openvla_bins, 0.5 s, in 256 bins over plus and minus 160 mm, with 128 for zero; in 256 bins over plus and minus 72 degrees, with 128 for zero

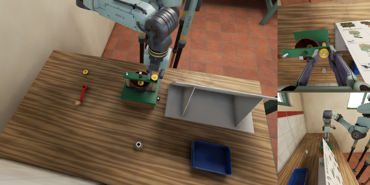R 66 -66 619, 2 46 89, 96 25 -15, 28. Base. Camera 725, -2 -46 -89

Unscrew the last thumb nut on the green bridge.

128 128 127 127 109 93 40 128 128 128
